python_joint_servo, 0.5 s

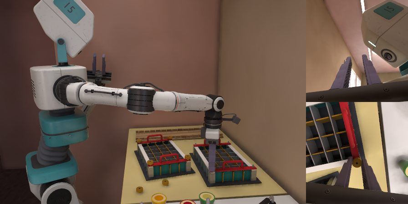R joints 89 65 -100 66 -86 80 48, 498 -527 895, 0 0 -100, -73 -68 0, 25. L joints 13 11 -31 139 -49 33 -52, 233 -27 1330, -14 -65 74, -92 36 14, 30. Torso joints 383. Base. Camera -130 -1144 1347, 50 84 -21, 86 -51 -3
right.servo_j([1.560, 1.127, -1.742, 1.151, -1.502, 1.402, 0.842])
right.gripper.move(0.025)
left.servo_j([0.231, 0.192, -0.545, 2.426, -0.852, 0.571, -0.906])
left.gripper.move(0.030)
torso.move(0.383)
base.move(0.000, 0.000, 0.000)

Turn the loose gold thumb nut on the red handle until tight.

right.servo_j([1.546, 1.126, -1.720, 1.150, -1.513, 1.409, 1.724])
right.gripper.move(0.017)
